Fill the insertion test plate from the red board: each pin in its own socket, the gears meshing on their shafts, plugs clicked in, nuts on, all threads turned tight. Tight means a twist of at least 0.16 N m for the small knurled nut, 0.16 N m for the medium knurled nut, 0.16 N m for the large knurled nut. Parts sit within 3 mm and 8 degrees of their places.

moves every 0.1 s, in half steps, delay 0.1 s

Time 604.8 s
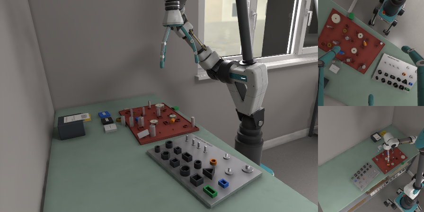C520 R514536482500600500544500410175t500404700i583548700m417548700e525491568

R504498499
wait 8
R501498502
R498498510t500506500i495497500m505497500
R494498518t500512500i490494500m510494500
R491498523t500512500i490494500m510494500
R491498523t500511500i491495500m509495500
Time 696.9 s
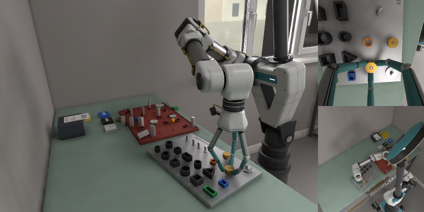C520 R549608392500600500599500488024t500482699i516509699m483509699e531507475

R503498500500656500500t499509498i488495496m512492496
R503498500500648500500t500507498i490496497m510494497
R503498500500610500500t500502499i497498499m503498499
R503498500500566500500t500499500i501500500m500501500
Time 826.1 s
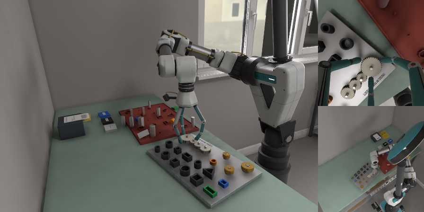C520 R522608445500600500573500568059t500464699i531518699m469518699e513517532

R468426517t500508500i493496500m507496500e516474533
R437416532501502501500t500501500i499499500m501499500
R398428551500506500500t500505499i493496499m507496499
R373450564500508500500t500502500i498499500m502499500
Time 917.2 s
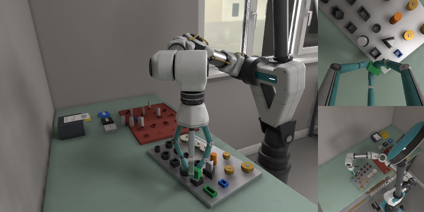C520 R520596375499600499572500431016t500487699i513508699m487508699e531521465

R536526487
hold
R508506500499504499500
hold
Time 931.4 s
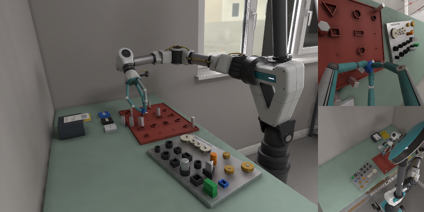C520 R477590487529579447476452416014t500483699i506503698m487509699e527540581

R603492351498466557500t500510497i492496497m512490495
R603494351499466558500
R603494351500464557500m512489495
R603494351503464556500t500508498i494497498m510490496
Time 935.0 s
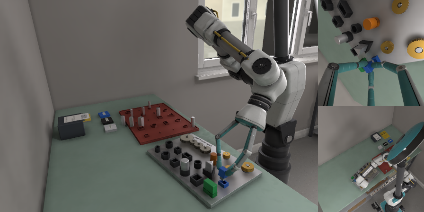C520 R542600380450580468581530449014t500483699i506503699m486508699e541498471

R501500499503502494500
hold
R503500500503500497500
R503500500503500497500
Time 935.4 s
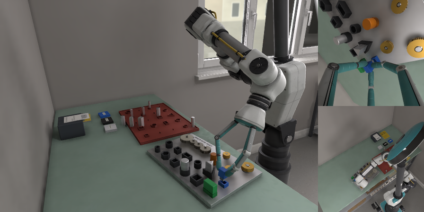C520 R542601379452582469581528449014t500483699i506503699m486508699e540499471

R503498500503500497500
R501498499501500496500
R501498499501500496500
R501500499501500496500
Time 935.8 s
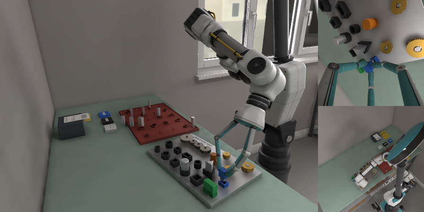C520 R542601379454583470582527449014t500483699i506503699m486508699e539499471

R501500499503500497500
R501500499503500497500
R503500500504502496500
R503502500
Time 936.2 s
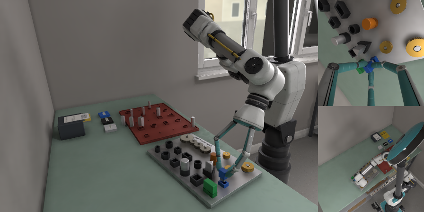C520 R543601379455585471582526449014t500483699i506503699m486508699e538500472

R501504499
R501508499
R503510500
R503510500
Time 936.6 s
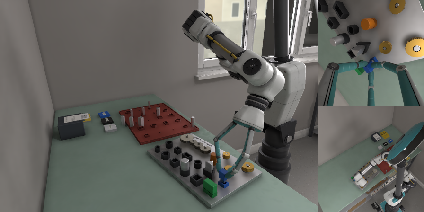C520 R543602379456586472582525449014t500483699i506503699m486508699e538501471

hold
Rt500508497m510490495
Rt499509497i497498499m512489495
Rt499510497i496497499
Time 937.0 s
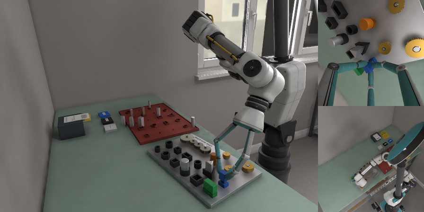C520 R543603379456585472582525449014t500483698i506503698m486508699e538502471

Ri495497498m512489495
hold
R500500500504500493500t499509498i497498499
R497498497512500481500i498499499m511489495
R494494495519500469500m511490495
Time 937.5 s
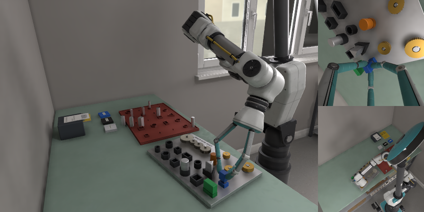C520 R543603379459587473583524449014t500483699i505503698m486508699e537503471

R491494495526500462500t499508497
R493494493529498459500
R493496493529498456500i499499500m510490496
R493496493529498456500
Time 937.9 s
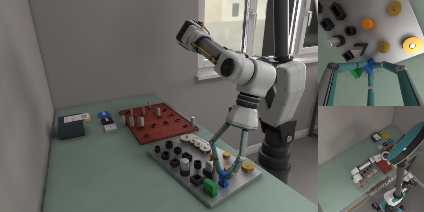C520 R542603379475596484586515451013t500483698i505503698m486508699e532509472

R491496495529500456500
R494498495525500463500t500507498i497498498m510491496
hold
hold
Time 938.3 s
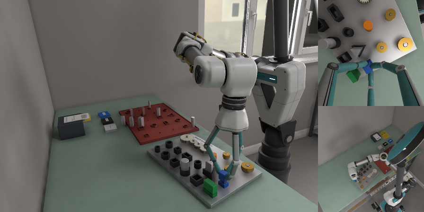C520 R542602379497600498588502453012t500483698i504502698m486508699e529520469

R503500500
hold
hold
hold
Rt499515496i488493494m518485492
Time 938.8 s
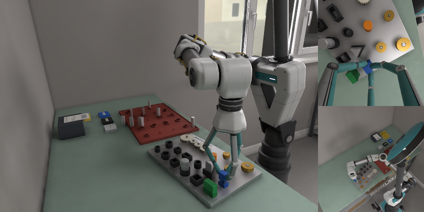C520 R542602379500600500588500453012t500483698i504502697m486508699e529522467

Rt499525491i475486486m529478485
R501504501t499529489i471483483m534475481
R501506501m535475481
R501510501t499528489
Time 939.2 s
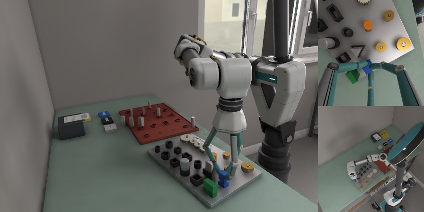C520 R542603379500600500588500453009t500484698i501500696m486508698e529522467

R501512501i474485484m535475480
R501516501
R501516501
R503520500501500499500
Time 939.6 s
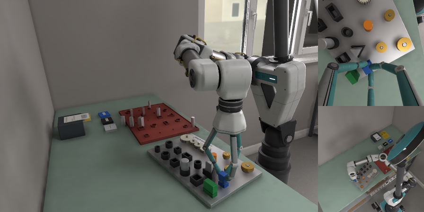C520 R542603379500600500588500453009t500484698i501500696m486508698e528522467

R503522500
R503524500t499528489i475485485m534475481
R503524500
R500516500
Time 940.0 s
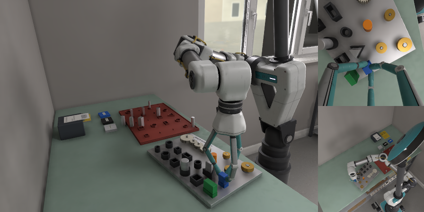C520 R543605379500600500588500453009t500484697i501501696m487508698e528523467

R500510500
R500504500
R500500500
R500498500
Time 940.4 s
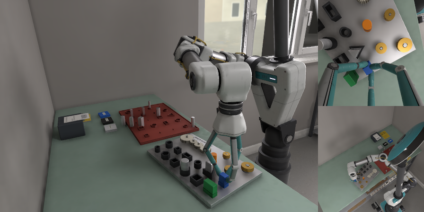C520 R543605379500600500588500453009t500485697i501501696m487508698e528523467

hold
R500500500500500500500
hold
hold
R500498500t499527490i475484485m533473481
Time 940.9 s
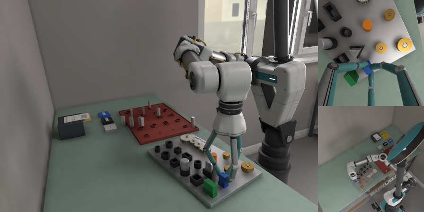C520 R543605379500600500588500453009t500485697i501501696m487508698e528523467

R500496500
hold
R500496500
Rt499528489i476485485
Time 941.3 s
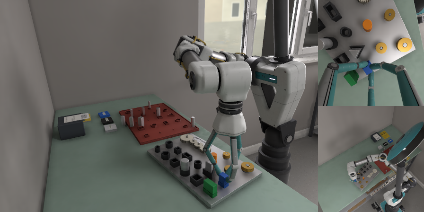C520 R543604379500600500588500453009t500484697i501501696m487508698e528523467

Rt499525491i479487488m531474483
Rt499528489i476485485m534473480
Rt499528489i476485486m535472479
Rt499528489
Rt499528489m534472480
Rt499521493i482488490m526479487
Rt500507498i494496497m509492497
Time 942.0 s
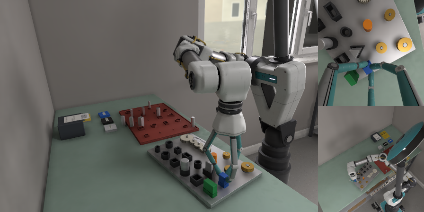C520 R542604379500600500588500453012t500483698i502502697m485509699e528523467

Rt500499500i501500500m499500500
Rt500499500i501501500m499500500
Rt500499500i501501500m499500500
Rt500498500i501501500m499500500
Rt500497499i502501499m498501499
hold
Rt500501500i501500500
Rt500501501i505502501
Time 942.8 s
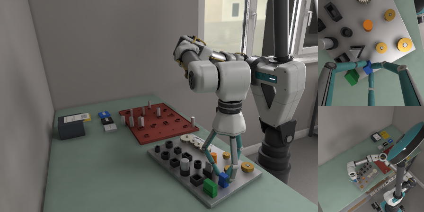C520 R542604379500600500588500453019t500479697i505504696m483511698e528523467

R503494500t500500502i511506503m499500501
R503476500i511506502
R502454507t500499501i508504502m500499501
R499432534500498500500
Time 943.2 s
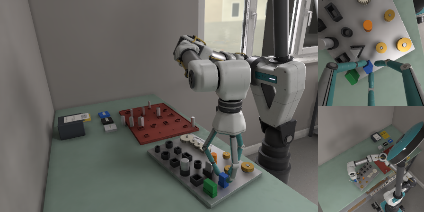C520 R542603379500600500588500453027t500480699i516509699m482511699e528523467

R494424570500494500500
R491440610500492500500
R488462639500488500500
R488482658500488500500e446470645
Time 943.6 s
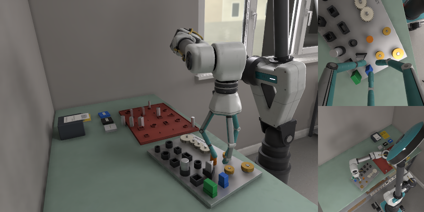C520 R541593390500600500589500455028t500479699i518510700m482510699e526516476

R487490665501488499500e451478652
R487494668501488499500e457488657
R487496668503486500500
R485498667503486500500
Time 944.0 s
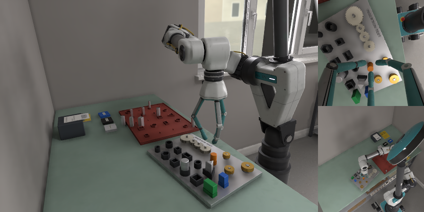C520 R539591415500600499592499461028t500479699i518510700m482510699e518512499

R487498665503486500500
R487498665503488500500
R488498664503488500500
R490498665503488500500
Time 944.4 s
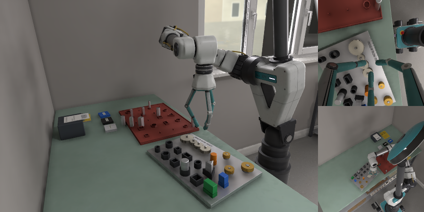C520 R537591441500600499595500468028t500479699i518510700m482510699e514513524

R488498664503486500500e525530673
R488496658503488500500
R489496648503488500500
R493496622503490500500
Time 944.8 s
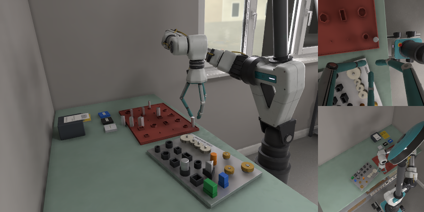C520 R535591467500600499597500475028t500479699i518510700m482510699e518517551

R495498592
R499498555
R500498527503498500500
hold
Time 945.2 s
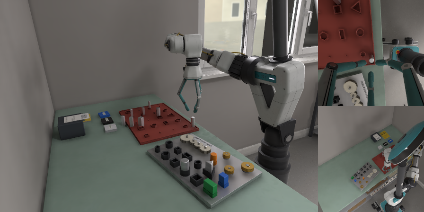C520 R534591481500600500598500478028t500479699i518510700m482510699e524522569

hold
R501498499500500500500
hold
R503502497
R504516498500502500500
R505534497500504500500
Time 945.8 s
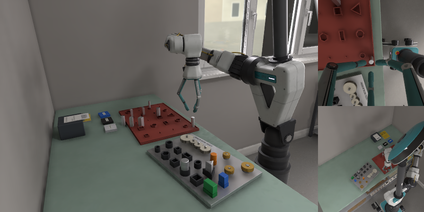C520 R533591482500600500598500479028t500479699i518510700m482510699e524522570

R504548498
R503552497500504500500
R504552498e496518507
R504546498e497516506
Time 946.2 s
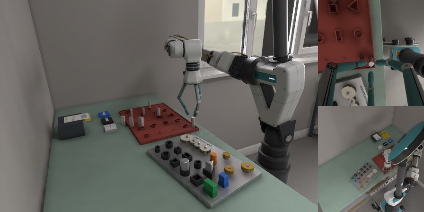C520 R534597482500600500597500477028t500479699i518510700m482510699e523525569

R504532498e496512507
hold
hold
Rt500502500i497499500m502499500
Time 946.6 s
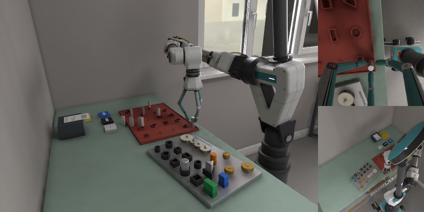C520 R534603482500600500597500476028t500479699i518510700m482510699e522527569

Rt500504500i496498500m504498500
Rt500504500i496498500m504498500
Rt500504500i496497500m504498500
Rt500504500i496497500m504497500
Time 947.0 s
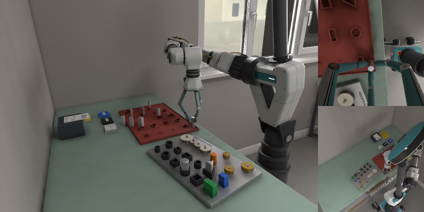C520 R534604482500600500597500476020t500483699i514508700m486508699e522527569

Rt500504500i496498500m504497500
Rt500504500i495498500m504497500
Rt500502499i496498498m504498498
R501498499t500505498i492495496m508496496
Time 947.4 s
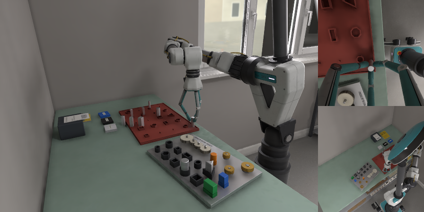C520 R534604482500600500597500476013t500487700i511506700m489506700e522527569

hold
hold
Rm507496498
hold
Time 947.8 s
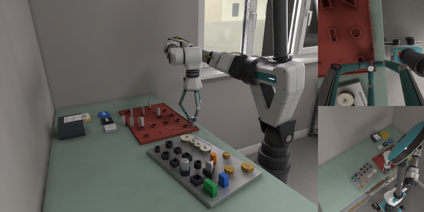C520 R534604482500600500597500476012t500487699i510505699m489506699e522527569

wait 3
R503498497
hold
hold
R503472497
R502448489
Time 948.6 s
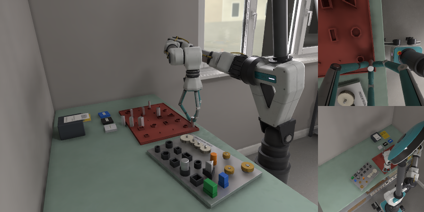C520 R534604481500600500597500476012t500487699i510505699m489506699e522527569

R499428456499498501500
R497424417499496501500
R491442374499494501500e466450379
R490466346500494500500
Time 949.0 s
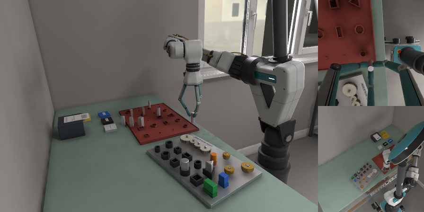C520 R533595477500600499597500477012t500487699i510505699m489506699e521523564

R489484329500492500500
R489494324499492501500
R488498321499492501500
R488498321497492503500
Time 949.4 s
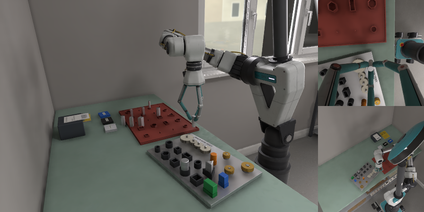C520 R531591452500600500598500481012t500487699i510505699m489506699e514516539

R488498321e499498336
R490498322497494503500e512502336
R489498326497494503500e522506346
R491502339497492503500i494496498
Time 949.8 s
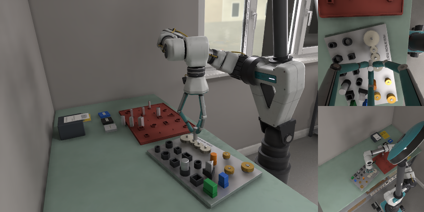C520 R528591425500600500599500484012t500487699i510505699m489506699e514516512

R491516374
R495528415
R497526455
hold
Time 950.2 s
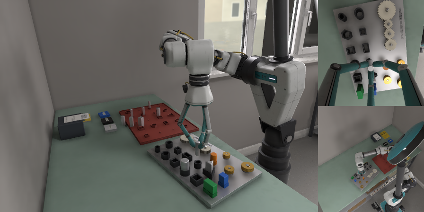C520 R526593403499600500599501488012t500487699i511505699m490506699e517518492

hold
hold
hold
hold
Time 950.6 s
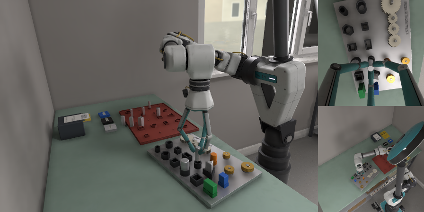C520 R526595401499600499599501488012t500487699i511505699m490506699e517519490

R501502501499500499500
R501506501
R501512501
R503514500t500506498m506495497
R504514498
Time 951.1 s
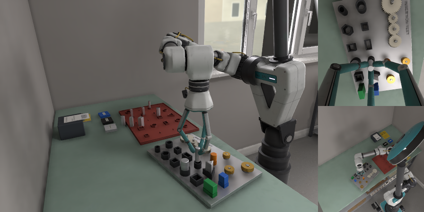C520 R526596401499600498599501488012t500487699i511505699m490506699e517520491

R504512498
R503512500
R503514500
R503514500
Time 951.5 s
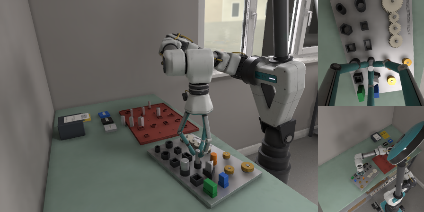C520 R526598401499600498599500488012t500487699i511505699m489506699e516521491

R501514499
R501514499
R501514499
R504510498
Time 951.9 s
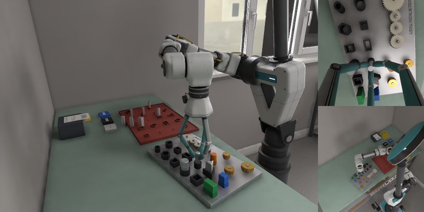C520 R526601401499600498599500488012t500487699i511505699m489506699e516522491

hold
hold
hold
R501500499501500499500t500504498i495497498m505497498
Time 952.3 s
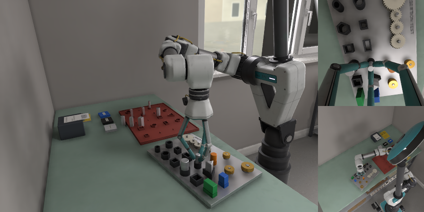C520 R526602401499600498599501488012t500487699i511505699m489506699e516523490

Rt500501500i498499500m502499500
Rt500499500i501500500m499500500
Rt500499500i501501500m499501500
Rt500498500i502501500m498501500
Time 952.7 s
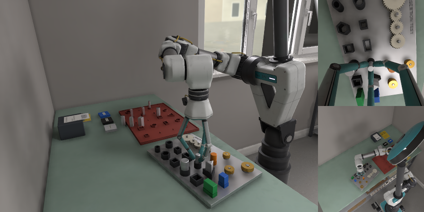C520 R526602401500600499599500488015t500486699i512506700m488506699e516523490

Rt500498500i502501500m498501500
R503498500t500496500i504502500m496502500
Ri504503500
Rm498502500
Rt500499501m499501500
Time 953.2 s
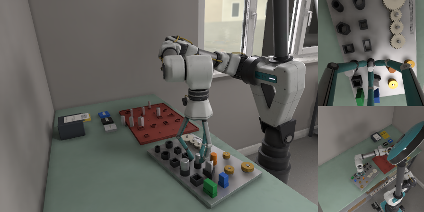C520 R526602401500600499599500488025t500481699i517510700m484509699e516523490

R503494500
R503476500
R499454504t500497500i502501500m497502500
R483432528500496500500t500495500i504503500m495503500
R464426559500492500500
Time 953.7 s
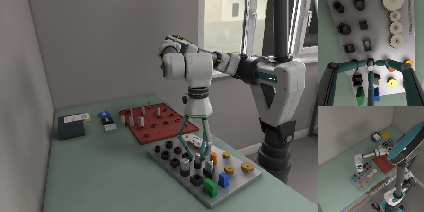C520 R526599401500600499599500488029t500479700i518510700m482510699e516521492

R442442593500488500500m498501500
R426466619501486501500i501500500
R417486632501484501500
R414496638503482500500
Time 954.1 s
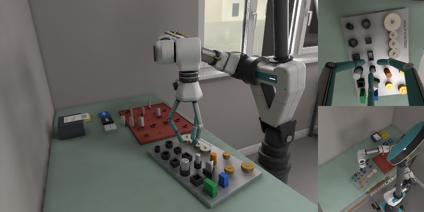C520 R518591413500600499600500493036t500476700i521512700m479512699e514518503

R413500640503482500500e485518634
R413502640503482500500e493518634
R415502641503484500500e500518629
R415500641503484500500e507520627
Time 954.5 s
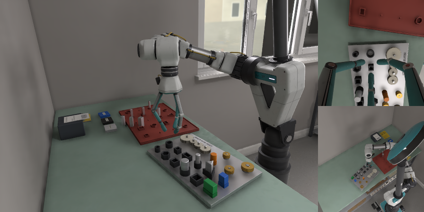C520 R503591437500600499600500503036t500476700i521512700m479512699e511521529

R415500641501484501500
R413500640501482501500
R412500641503482500500
R413500640503482500500
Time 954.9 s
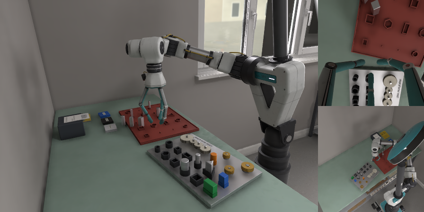C520 R491591457500600499599500511036t500476700i521512700m479512699e513524544

R416500634503484500500
R422500626501484501500
R437500604501488501500e520514558
R454500579501490501500
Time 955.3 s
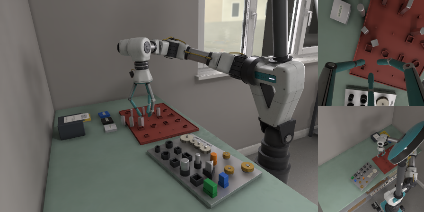C520 R477591478500600500598500520036t500476700i521512700m479512699e516528558

R472498547
hold
hold
hold
